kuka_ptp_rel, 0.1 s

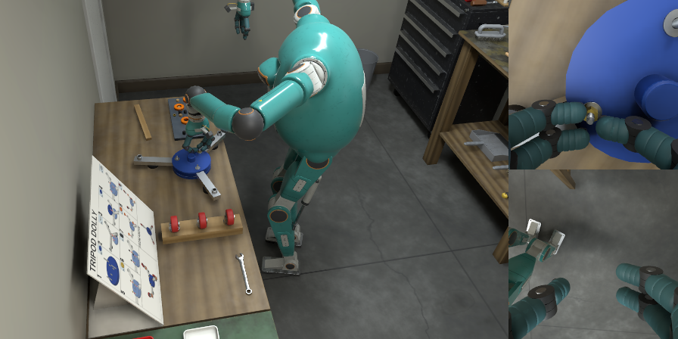R joints 71 97 -41 131 -69 96 -62, 307 -310 210, 0 0 -100, 47 -88 0, 40, tips 0 -29 145, 12 28 146, -12 28 146. L joints 64 84 -64 120 -93 78 97, 374 317 36, -1 0 -100, 70 71 -1, 5, tips 0 11 130, 12 -13 130, -12 -10 131. Torso joints 482. Base. Camera 46 1694 1187, 6 -75 -66, -99 -13 5

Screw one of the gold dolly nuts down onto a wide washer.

R: GRIP(39.3)
L: PTP_REL {A1 -0.23, A2 0.28, A3 0.14, A4 0.17, A5 0.08, A6 -0.57, A7 -0.93}
L: GRIP(0.0)
L: SET_thumb({thumb_x 0.0, thumb_y -2.3, thumb_z -0.9})
L: SET_middle({middle_x 0.0, middle_y 2.5, middle_z 0.1})
